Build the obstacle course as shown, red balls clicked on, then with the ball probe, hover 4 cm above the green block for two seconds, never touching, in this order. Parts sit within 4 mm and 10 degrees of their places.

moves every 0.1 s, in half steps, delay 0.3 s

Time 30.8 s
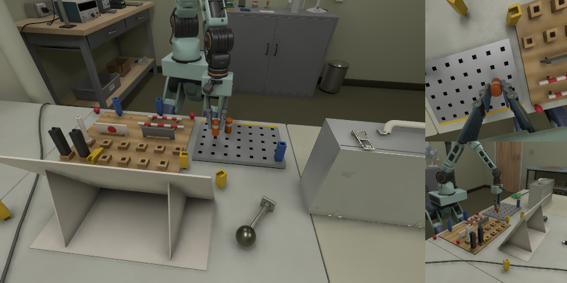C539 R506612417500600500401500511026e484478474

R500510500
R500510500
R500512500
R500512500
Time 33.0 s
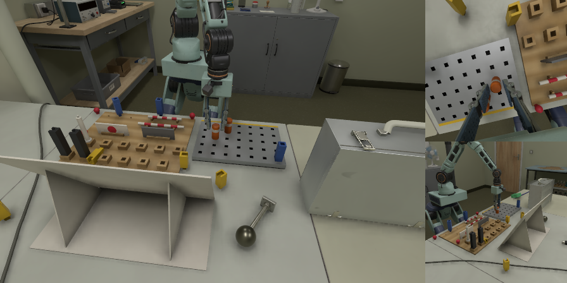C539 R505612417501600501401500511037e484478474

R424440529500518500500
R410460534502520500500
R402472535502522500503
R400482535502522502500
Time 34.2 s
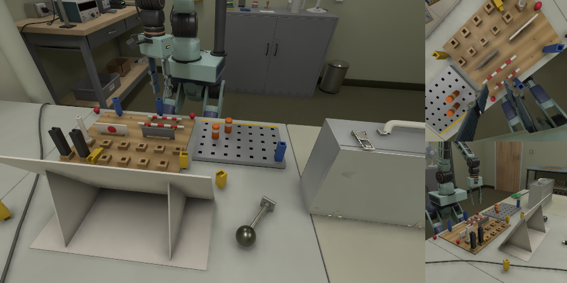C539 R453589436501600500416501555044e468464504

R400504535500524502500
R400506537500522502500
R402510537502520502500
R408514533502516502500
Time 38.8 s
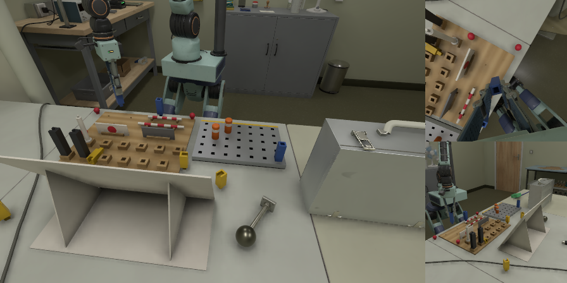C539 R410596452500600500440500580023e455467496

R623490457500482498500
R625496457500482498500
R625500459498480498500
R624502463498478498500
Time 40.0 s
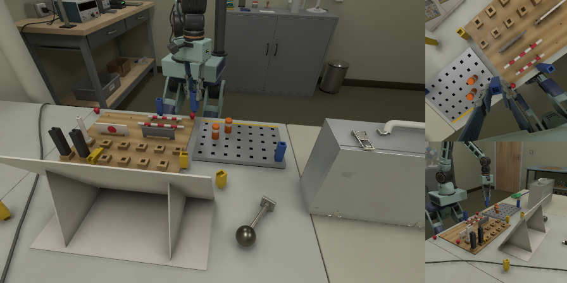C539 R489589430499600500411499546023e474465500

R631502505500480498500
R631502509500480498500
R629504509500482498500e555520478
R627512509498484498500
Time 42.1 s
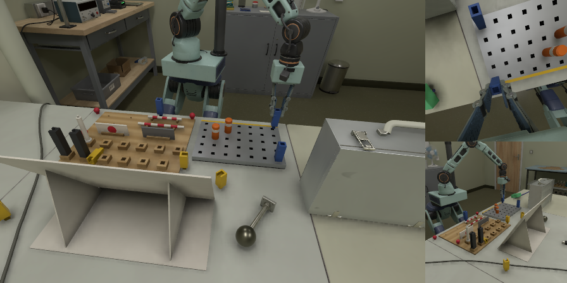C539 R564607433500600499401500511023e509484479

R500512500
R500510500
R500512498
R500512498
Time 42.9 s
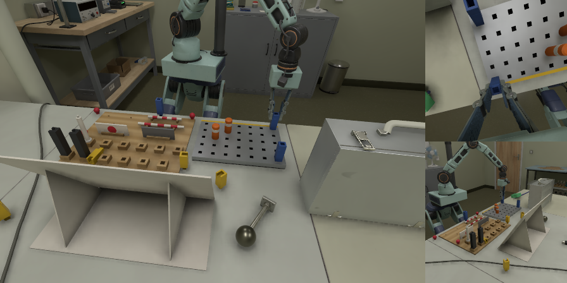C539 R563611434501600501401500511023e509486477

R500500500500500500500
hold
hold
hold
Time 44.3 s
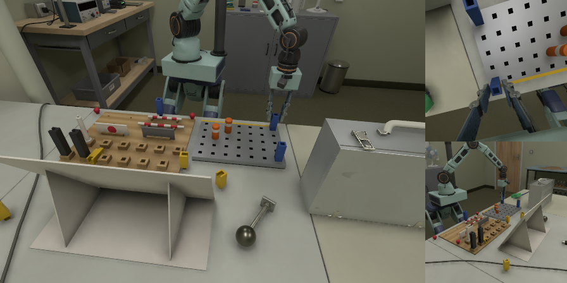C539 R563612434501600501401500511034e510487476

R492442503
R474432504502500500500
R451428510504500500500
R425440513506498500500
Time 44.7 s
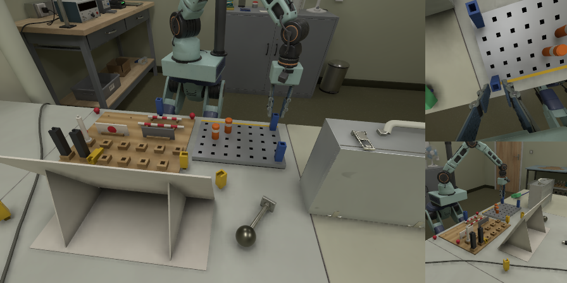C539 R563606434501600501401501511034e508485478

R411454518508498499500
R403470519508500501500
R401480519508500501500
R397490519510498501500
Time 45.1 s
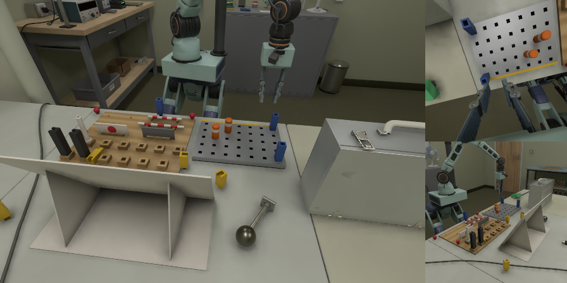C539 R554593436501600503401501510034e498476485

R397494519510498501506
R397498519510500501500
R397500519510500501509
R397500519510500501500
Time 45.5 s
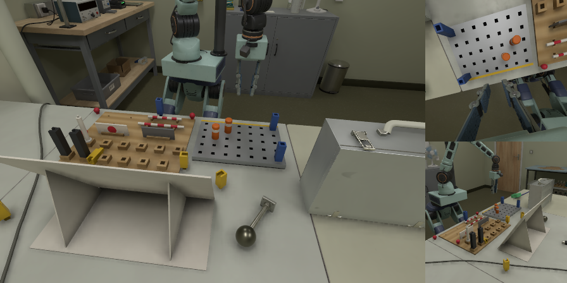C539 R529588440502600509400501509034e486469492

R397500519510498501500
R397500521510498501500
R397500521508500501500
R397500519508500501500
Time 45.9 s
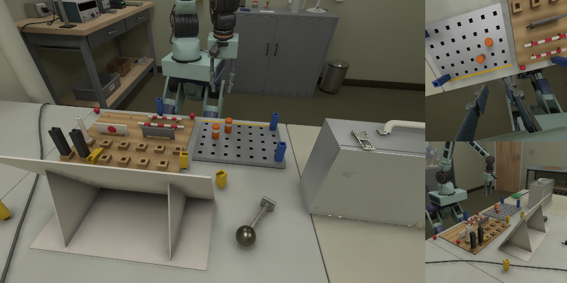C539 R510588444502599515400501509044e478466497

R399502519508498501503
R399504519510498501500
R397504519508500501500
R399508519508500501500
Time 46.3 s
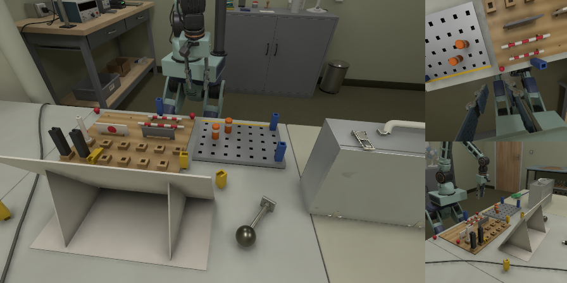C539 R485588449503597522400501508044e473465501

R403512519506500502500
R413516516506498502500
R425520513
R445526510502500504500
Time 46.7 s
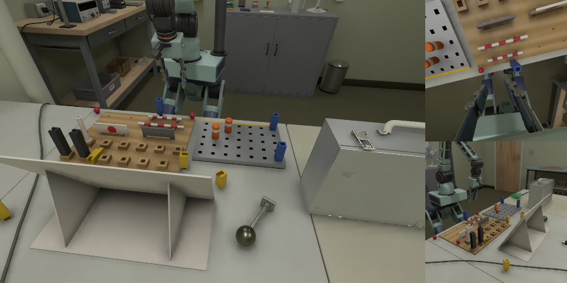C539 R463589453504596528400501508047e468465501

R463530509502500504500
R480526503
R492520501
R500514500
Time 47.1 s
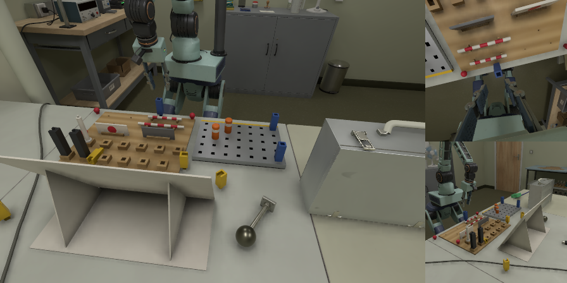C539 R449594456503595530400501508047e464466497

R502510500
hold
hold
hold
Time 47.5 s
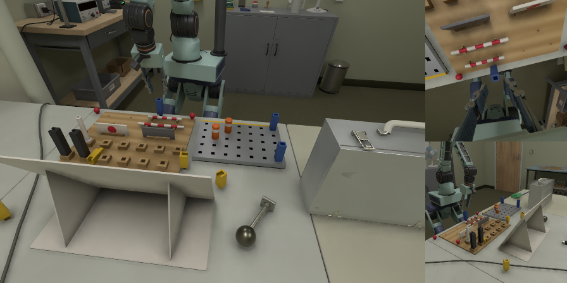C539 R447598456502595531400500508047e463467493

R498506498
R498514498
R498524498502500500500
R498530498
R498534498500498500500
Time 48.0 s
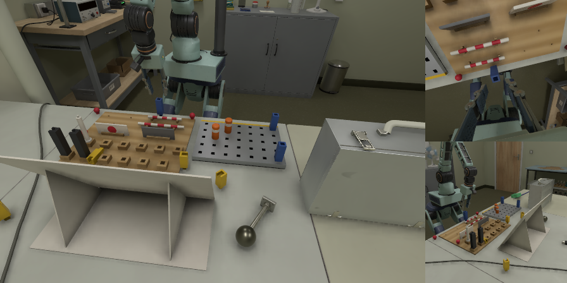C539 R447600456502595531400500508047e463468492

R500534500
R500532502
R500526500
R500516500
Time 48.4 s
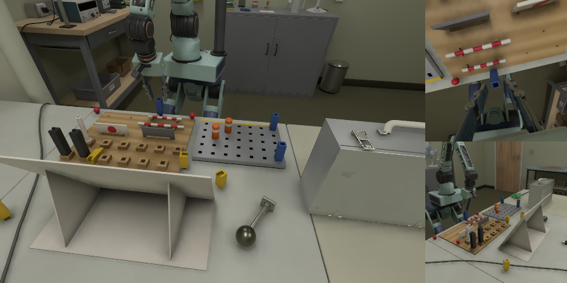C539 R447606456502595532400500507047e462470486

R500510500
hold
hold
R500500500500500500465
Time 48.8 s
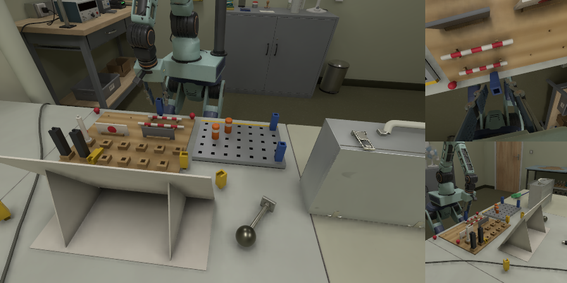C539 R447611456502595531400500507047e461472482

hold
hold
hold
hold
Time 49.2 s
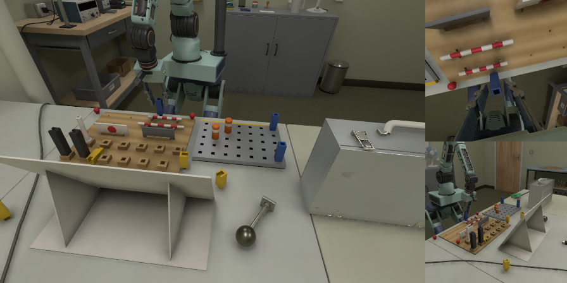C539 R447611456502595531400500507040e461473482

hold
hold
hold
R500490500
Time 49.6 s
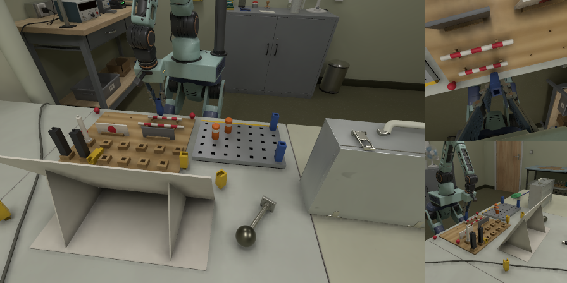C539 R447612456502595531400500507023e461473482

R502478500
R508460497
R518448495
R543448487500502500500
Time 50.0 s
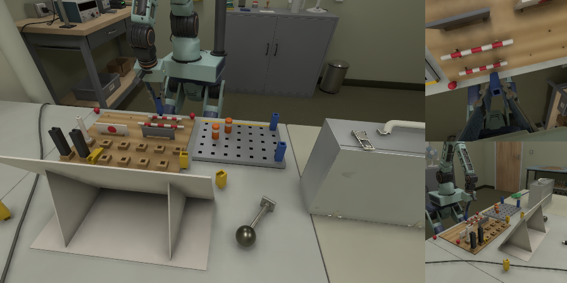C539 R447611456502595531400500507023e461472482

R569456479
R586470474
R594482471500502498500
R596494469500504498500
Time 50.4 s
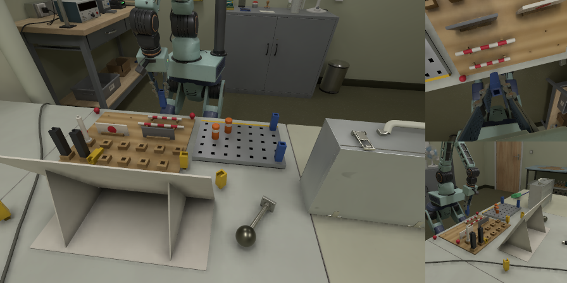C539 R453600454502595531400499508023e464469490

R598500469500504498500
R596504469
R590510472
R579516476498502498500
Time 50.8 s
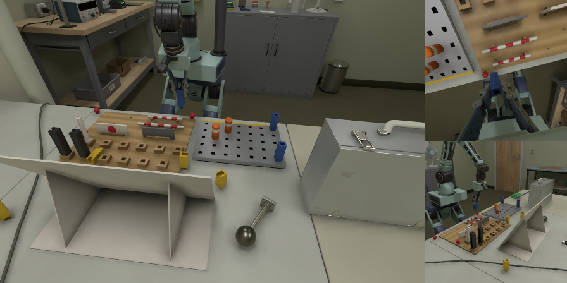C539 R473596447502595531400499509023e470468490

R565524479
R541530487
R524534492500502498500
R510528497
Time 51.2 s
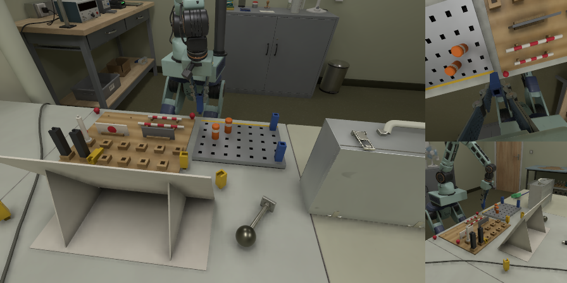C539 R492599442502595531401499510023e475471484

R502520498
R498512500
R498508500
R500504500
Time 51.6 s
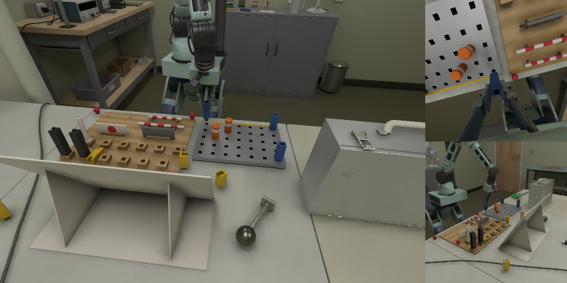C539 R496606440503595531401500511023e478475478

R500502500
hold
hold
R500500500
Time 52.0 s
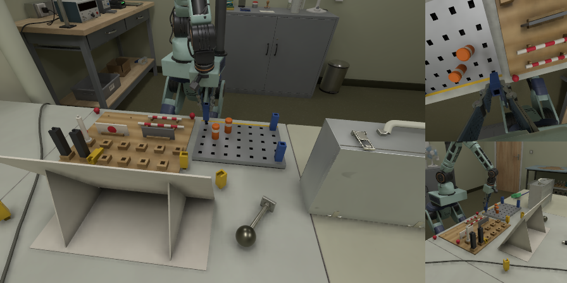C539 R496607440503595531401500511023e478476477

R502502498
R504506498502498500500
R502508498
R500510500
R500512500
R500512500
R500512500
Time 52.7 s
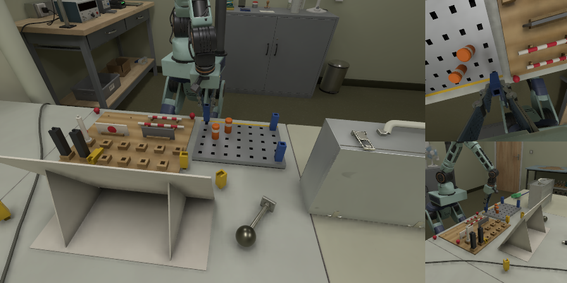C539 R497608440503595531401500510023e478477475

R500510500
R500510500
R500512500
R500512500
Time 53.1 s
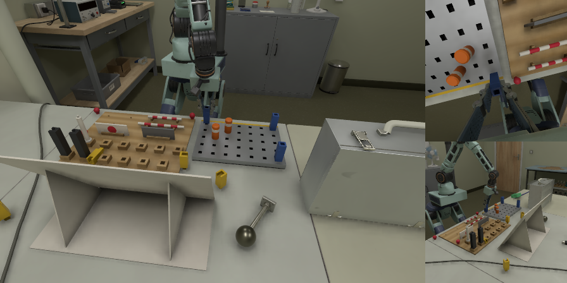C539 R497611440503595532401500510023e478478474

R500500500
hold
hold
hold
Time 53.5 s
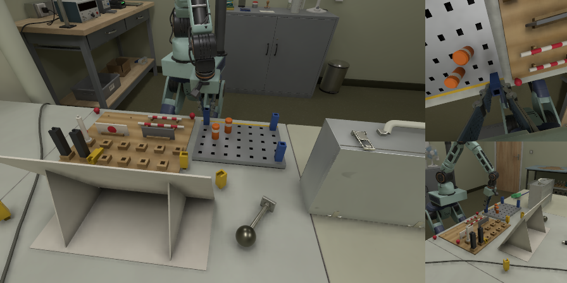C539 R497613440503595531401500510023e479478472

hold
hold
R500500500500500500514
R500500500500500500511
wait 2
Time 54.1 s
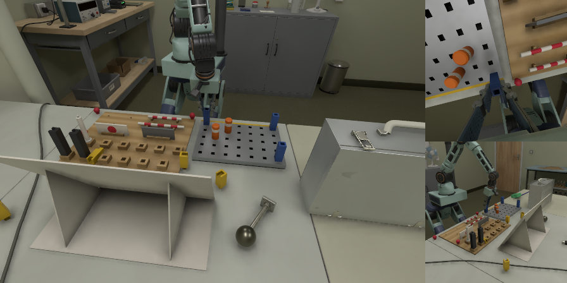C539 R497613440503595531401500510023e479478473

hold
R500494500
R500484500
R498466500
R496446498498500500500
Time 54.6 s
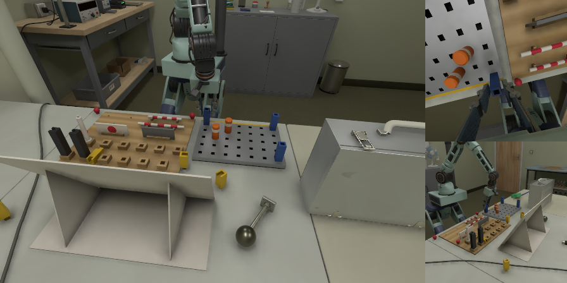C539 R497613440503595531401500510034e479478473

R481432491
R461426481496500502500
R440436468494500502500
R425450461494500500500
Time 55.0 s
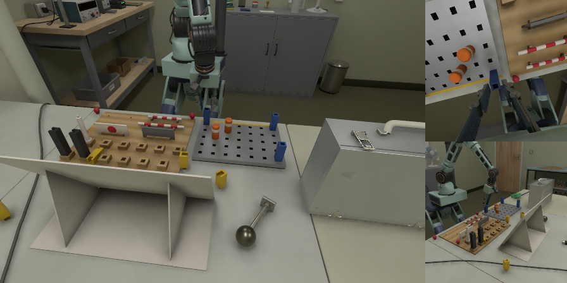C539 R496606440503595531401500510034e478475477

R413466456494500500500
R408478452492500501503
R408486452492500503500
R408492452492500503508
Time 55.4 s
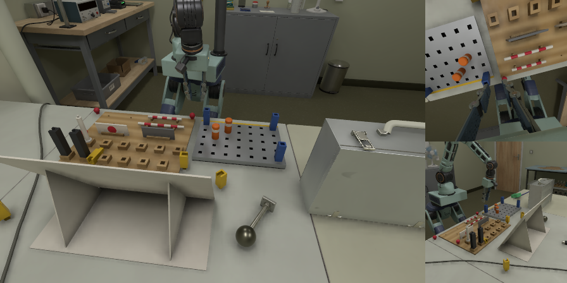C539 R487593435502596527401500510034e473471485

R406496450490500503500
R404498451488500503504
R406500452490500503500
R408500452490500503500
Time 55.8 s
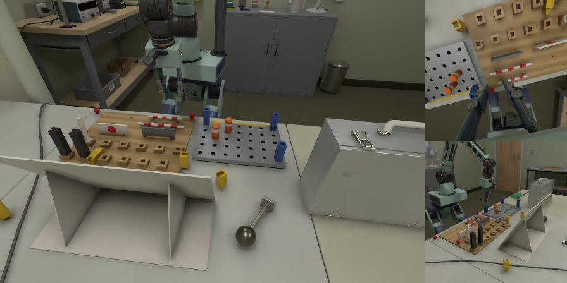C539 R465588423502598521401500510042e468472483

R408500452488500501500
R406500452488500501500
R404500451490500503500
R406500450490500503500
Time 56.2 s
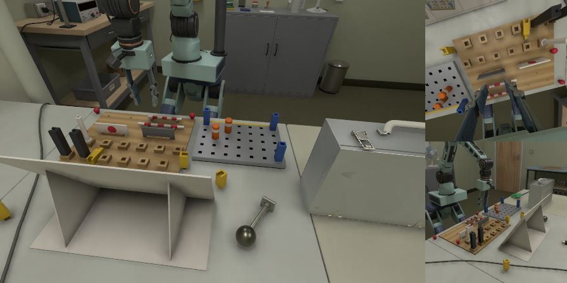C539 R444588413502599514401500510046e461475478

R408500452490500503500
R409500454492500503500
R417500456492500503500
R425500461
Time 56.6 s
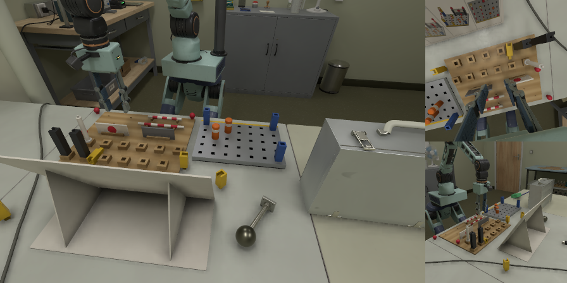C539 R424588402501600507401500510046e453480472

R440500468494500500500
R452500473
R467502482
R481508491498500502500
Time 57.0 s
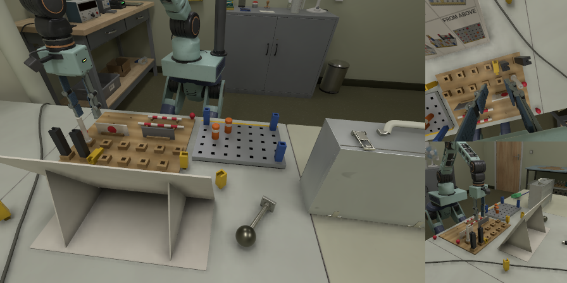C539 R406588393500600502401500510046e444488465

R492510495
R498508498
R500506500
hold
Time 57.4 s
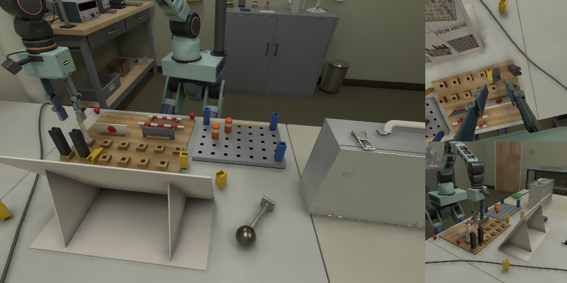C539 R398589389501600500401500510046e439493462

hold
hold
R500506496
R500512494500502500500
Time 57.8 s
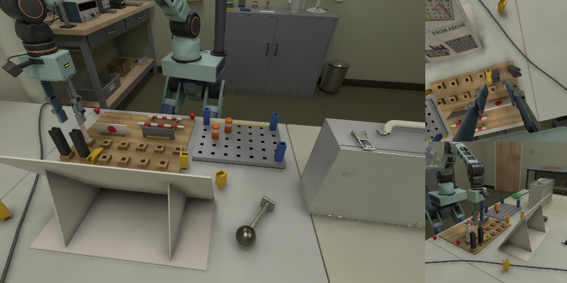C539 R398590389500600500401500510046e439494462

R499524490
R497530490
R500538494
R500540498
R500536500
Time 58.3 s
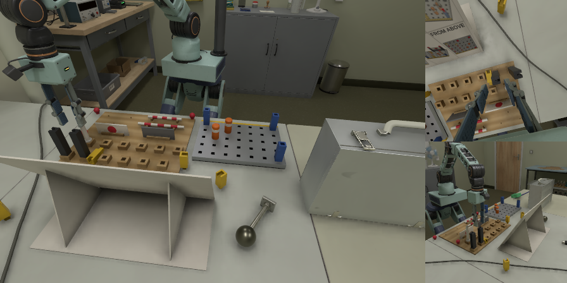C539 R398593387500600500401500511046e439495461

R500528500
R500518500
R500512500
hold
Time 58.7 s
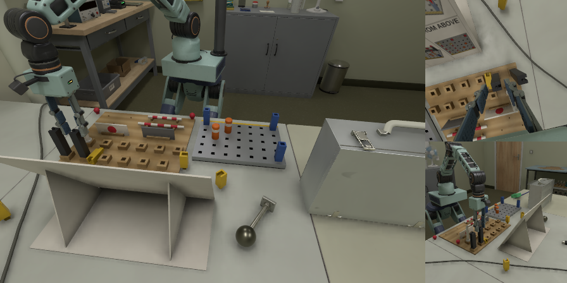C539 R398601387500600500401500511046e438499458

R500502500
R500500500500502500466
hold
hold
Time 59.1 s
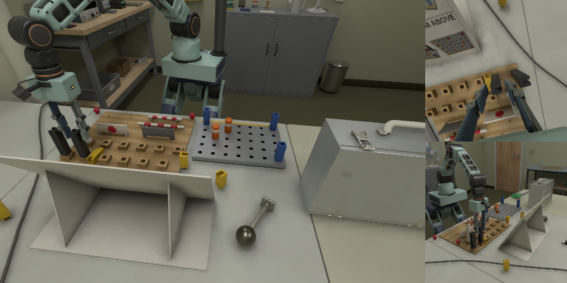C539 R398604386500600500401500511046e437500458

hold
hold
hold
hold
hold
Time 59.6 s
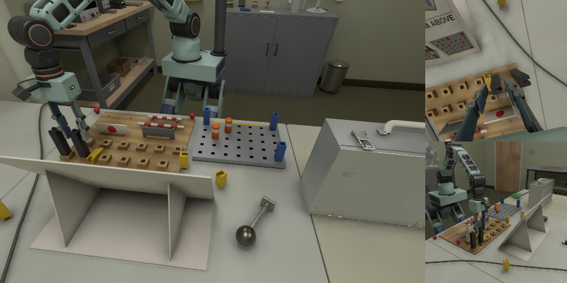C539 R398604386500600500401500512046e437500458

hold
hold
hold
hold
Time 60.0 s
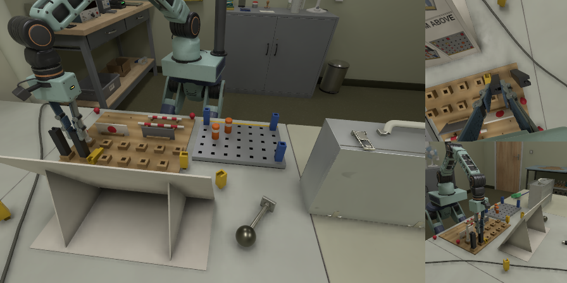C539 R398604387500600500401500512023e437500458

R500490500
R502476500
R508456501
R520444501
R550446502
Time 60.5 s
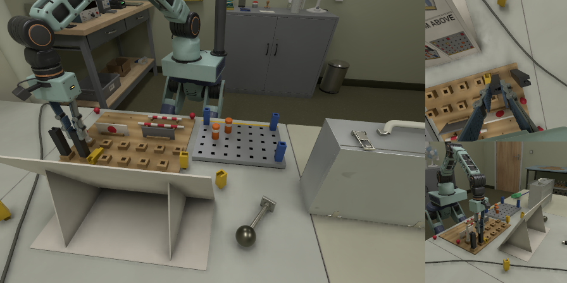C539 R398603387500600500401500512023e438500458

R583456504
R601468505500498500500
R605480505
R607488505
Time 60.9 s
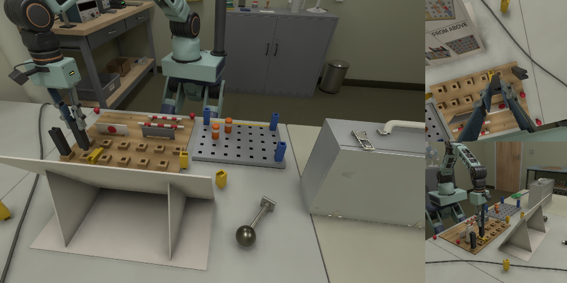C539 R403593387500600500401500512023e441494461

R607494505
R609496504
R609498504
R609500506
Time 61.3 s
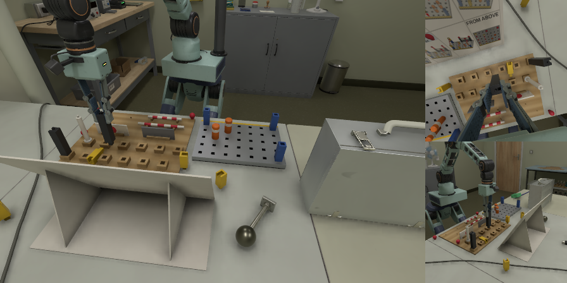C539 R422588388499600499401500511023e453485466

R607500507
R609500504500498498500
R606498503
R607500505
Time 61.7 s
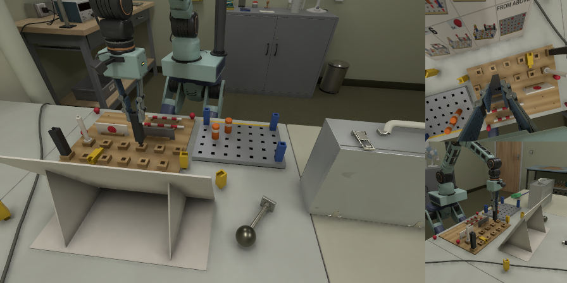C539 R448587389499600500401499511023e462481469

R607500505
R609500506500500498500
R609500504
R607502505
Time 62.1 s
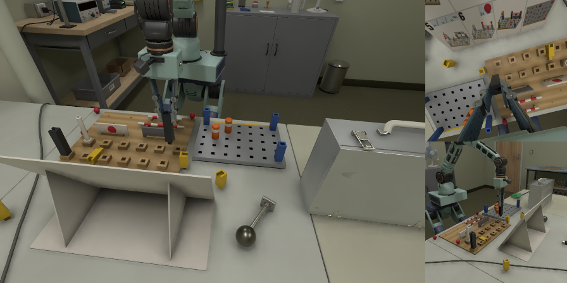C539 R472587390500600500401500511023e471480470

R607504505
R607508505
R603512505
R593520506500498498500
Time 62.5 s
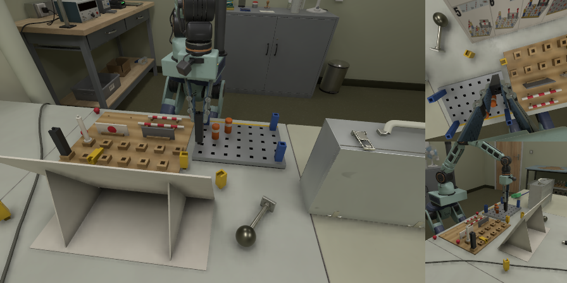C539 R495587391500600500401500511023e480480470

R578524502
R554530500
R534534502
R516530501
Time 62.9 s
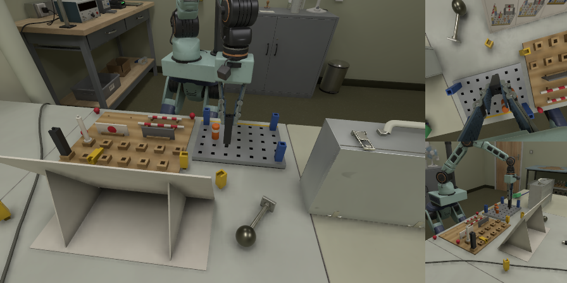C539 R517590392500600500401500510023e489484468

R504524500
R498514500
R498508500
hold
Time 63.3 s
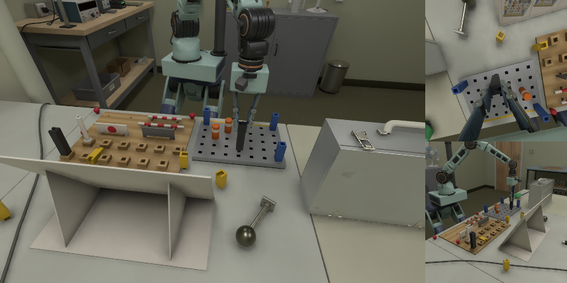C539 R526597393500600500401500510023e493488465

R500502500
hold
hold
R500502500
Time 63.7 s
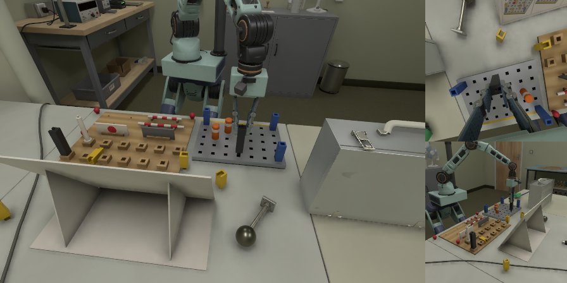C539 R526599393501600500401501510023e493489464

R500506498502500502500
R502510498
R502512500
R500512502
R498510500
